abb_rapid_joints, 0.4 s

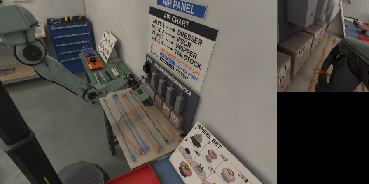R joints 5 27 63 -51 -87 116, 667 -234 42, 27 -29 -92, -40 -90 17, 0, tips 23 43 128, 25 68 130, 8 54 76, -14 52 68. Torso joints 744. Base. Camera -123 -789 889, 61 52 -60, 65 -76 1
MoveAbsJ [5.1,27.0,62.8,-50.9,-87.4,115.6], vmax, fine, tool0;
g_MoveTo 0.0;
Set_thumb [22.8,42.6,128.5];
Set_index [24.8,68.0,130.2];
Set_middle [8.3,53.7,76.3];
Set_ring [-13.8,51.9,67.8];
Set_torso [743.8];
Set_base [0.0,0.0,0.0];

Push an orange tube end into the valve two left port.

MoveAbsJ [4.7,29.4,57.6,-52.6,-87.4,119.5], vmax, fine, tool0;
Set_thumb [24.0,49.9,125.6];
Set_index [26.0,60.7,126.1];
Set_middle [8.3,53.7,77.8];
Set_ring [-13.8,50.9,68.8];
